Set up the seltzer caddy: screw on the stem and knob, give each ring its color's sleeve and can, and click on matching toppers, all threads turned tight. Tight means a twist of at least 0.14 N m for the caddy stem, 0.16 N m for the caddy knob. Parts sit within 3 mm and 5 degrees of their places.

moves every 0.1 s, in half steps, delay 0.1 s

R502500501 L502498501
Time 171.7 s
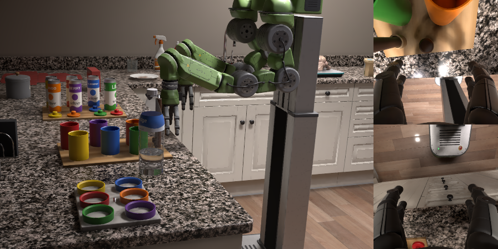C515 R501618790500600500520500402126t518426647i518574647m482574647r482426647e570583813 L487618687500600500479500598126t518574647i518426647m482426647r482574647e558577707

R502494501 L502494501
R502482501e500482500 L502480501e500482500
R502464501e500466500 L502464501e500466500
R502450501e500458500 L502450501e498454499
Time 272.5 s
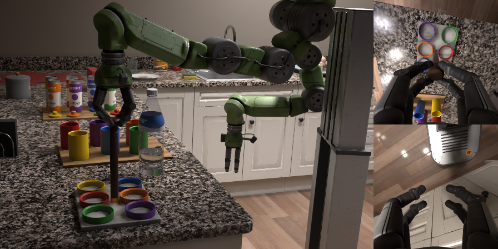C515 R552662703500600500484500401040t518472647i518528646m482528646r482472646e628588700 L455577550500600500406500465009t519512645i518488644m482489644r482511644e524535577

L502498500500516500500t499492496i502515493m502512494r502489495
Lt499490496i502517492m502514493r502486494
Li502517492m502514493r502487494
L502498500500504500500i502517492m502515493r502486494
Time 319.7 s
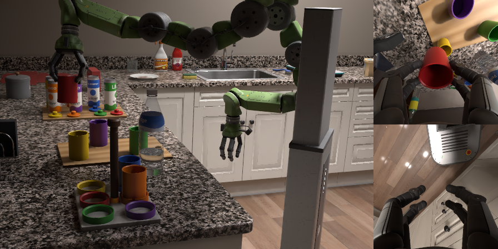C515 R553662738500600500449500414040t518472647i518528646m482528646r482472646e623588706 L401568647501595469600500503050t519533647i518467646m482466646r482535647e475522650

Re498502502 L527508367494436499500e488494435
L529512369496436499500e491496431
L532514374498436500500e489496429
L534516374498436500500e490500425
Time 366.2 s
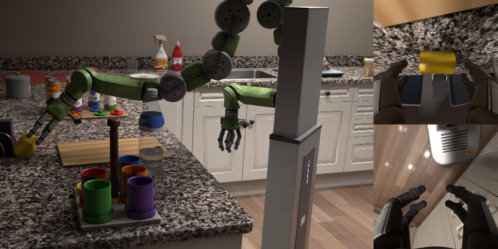C515 R554662767500600500438500421040t518472647i518528646m482528646r482472646e619588726 L372618653434575491513499401114t519565647i518435647m482434647r482566646e491573660

L496506496502502500500
L486516491502504498500
L479524489
L474526493500502500500
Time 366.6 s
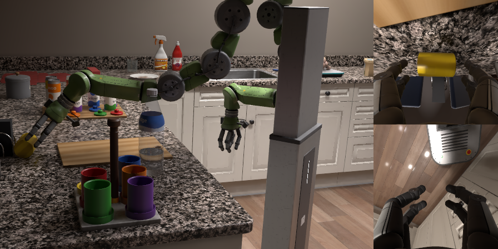C515 R554662767500600500438500421040t518472647i518528646m482528646r482472646e619588726 L370620652435575493511500401114t519565647i518435647m482434647r482566646e489573659

L476530497
L478528499
L480522499
L486516497
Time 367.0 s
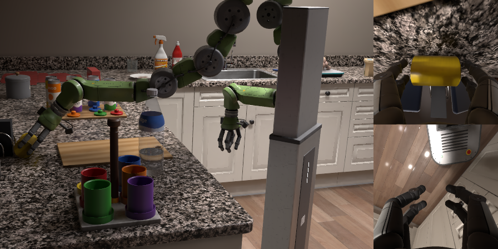C515 R554662767500600500438500421040t518472647i518528646m482528646r482472646e619588726 L365627651435576493511500401114t519565647i518435647m482434647r482566646e483570658

L492510498
hold
hold
hold
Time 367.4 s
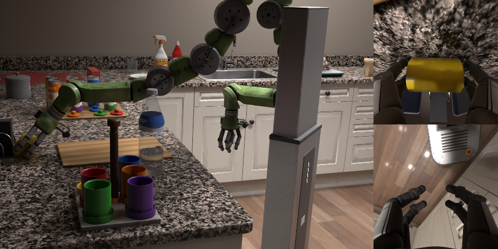C515 R554662767500600500438500421040t518472647i518528646m482528646r482472646e620588726 L363629651435576493511500401114t519565647i518435647m482434647r482566646e480568658

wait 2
Lt500496500i500502500m500502500r500497500
Lt500491500i500507500m500507500r500491500
Lt500488500i500511500m500511500r500488500
Li500511500m500511500r500488500
Lt500495500i500511500m500511500r500488500
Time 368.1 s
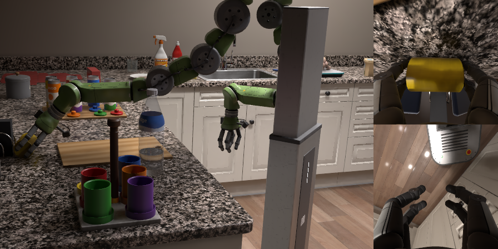C515 R554662767500600500438500421040t518472647i518528646m482528646r482472646e620588726 L363629651435576493511500401099t519557647i518442647m482441647r482558646e480568658

Lt500496500i500510500m500511500r500495500
Lt500495500i500504500m500504500r500501500
Lt500493500i500504500m500504500
Lt500502500i500504500m500504500r500493500
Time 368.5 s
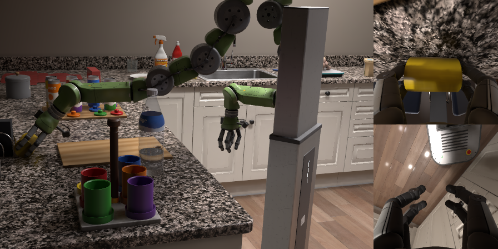C515 R554662767500600500438500421040t518472647i518528646m482528646r482472646e620588726 L363629651435576493511500401080t519550647i518453647m482453647r482549646e480568658

Lt500498500i500512499m500512499r500484499
Lt500493500i500517498m500517498r500479498
Lt500491500i500516498m500516498r500480498
Lt500494500i500508500m500510500r500483499
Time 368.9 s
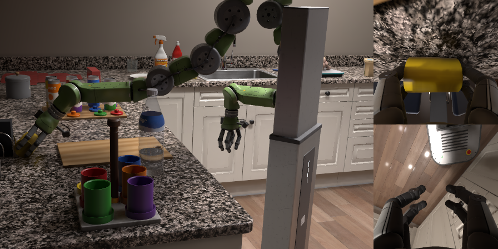C515 R554662767500600500438500421040t518472647i518528646m482528646r482472646e620588726 L363629651435576493511500401070t519547647i518462646m482460646r482546646e480568658

Lt500498500i500500501m500502501r500488500
Lt500501500i500497501m500498501r500492500
Lt500502500i500495501m500496501r500494500
Lt500503500i500495501m500495501r500496500
L504496502t500501500i500498501m500499501r500495500
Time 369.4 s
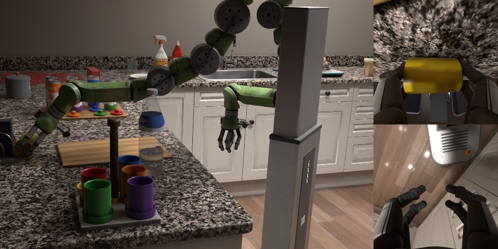C515 R554662767500600500438500421040t518472647i518528646m482528646r482472646e620588726 L363629651435576493511500401070t519548647i518462646m482461646r482545647e480568658

L510490503t500496500i500505500m500506500r500489499
L520482505500500498500t500491500i500512499m500513499r500482498
L532474508500500496500i500513499m500513499
L545466511502500492500i500510499r500482498
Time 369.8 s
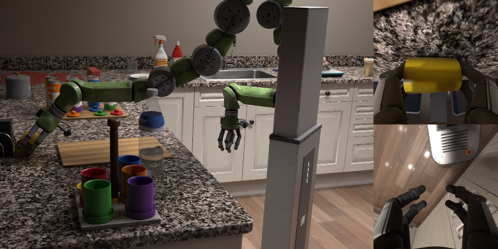C515 R554662767500600500438500421040t518472647i518528646m482528646r482472646e620588726 L365627651436576493511500401067t519546647i518463646m482462646r482544647e483570658

L561468514503500486500i500507500m500508500
L573472516501500482500
L581480517501500478500
L583486517503500476500t500494500
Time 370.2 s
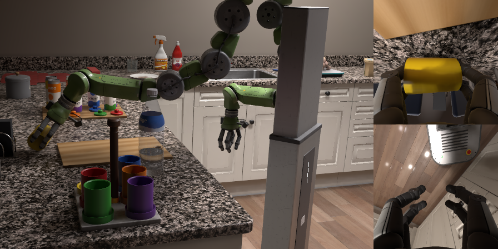C515 R554662767500600500438500421040t518472647i518528646m482528646r482472646e620588726 L376622654442581494511500401066t519546647i518465646m482463646r482544647e490572659

L583488519503500474500
L583490519501500474500
L583488517501500474500
L583490517503500474500
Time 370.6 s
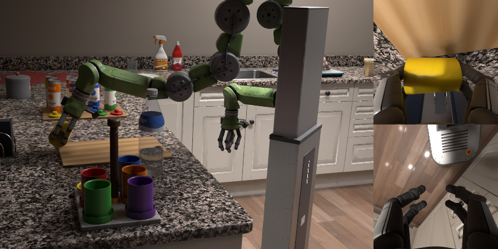C515 R554662767500600500438500421040t518472647i518528646m482528646r482472646e619588726 L396620658459591496511500401066t519546647i518465646m482463646r482544647e499573660

L583490519503500474500
L583496519503500474500
L583504517501500476500
L579514517501500480500
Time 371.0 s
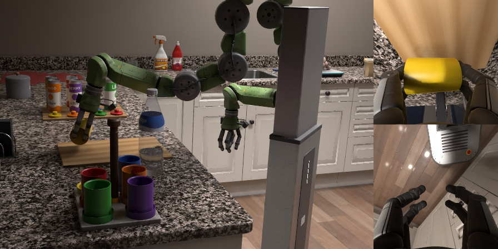C515 R554662767500600500438500421040t518472647i518528646m482528646r482472646e619588726 L411618661473596497511500401066t519546647i518465646m482463646r482544647e504572661

L569520514503500486500
L553520511503500490500
L530512506
hold
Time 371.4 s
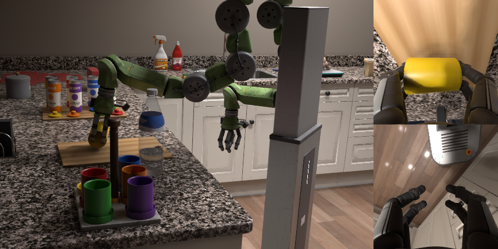C515 R554662767500600500438500421040t518472647i518528646m482528646r482472646e619588726 L425622664483599499511501401066t519546647i518465646m482463646r482544647e512574661

L502500500
hold
L502498500
hold
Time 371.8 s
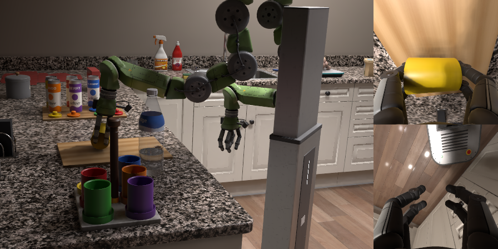C515 R554662767500600500438500421040t518472647i518528646m482528646r482472646e619588726 L426623665484599499511500401066t519546647i518465646m482463646r482544647e512574662

L502500500494500500500
L502506502482500499500
L502512502480500499500
L502516502486500499500
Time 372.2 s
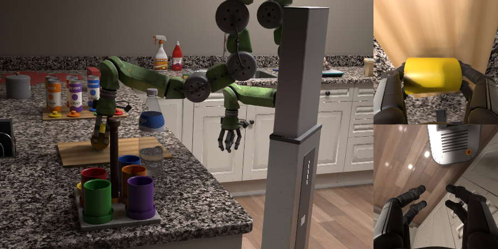C515 R554662767500600500438500421040t518472647i518528646m482528646r482472646e619588726 L426624665484599493511495401066t519546647i518465646m482463646r482544647e512574662

L502512500492500500500
hold
hold
hold
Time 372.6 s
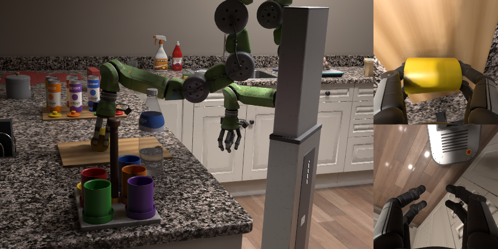C515 R554662767500600500438500421040t518472647i518528646m482528646r482472646e619588726 L426626665485598486511488401066t519546647i518465646m482463646r482544647e512575664

Lt500497500i500503500m500504500r500491499
Lt500499500i500501500m500501500r500500501
Lt500501500i500499500m500499500r500501500
Lt500501500i500498500m500498500r500501500
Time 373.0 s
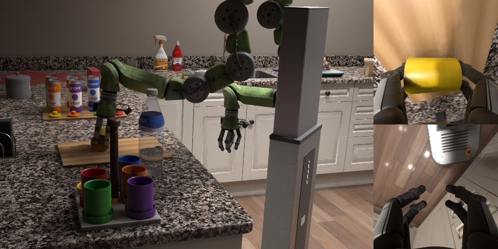C515 R554662767500600500438500421040t518472647i518528646m482528646r482472646e619588726 L426626665485598486511488401067t519548647i518465646m482463646r482546647e512575664

Lt500502500i500497500m500497500r500501499
Lt500502500i500497500m500497500r500502500
Lt500509500i500486501m500486501r500508500
Lt500513500i500474500m500476500r500513500
L502500500t500514500i500470499m500471499r500516500
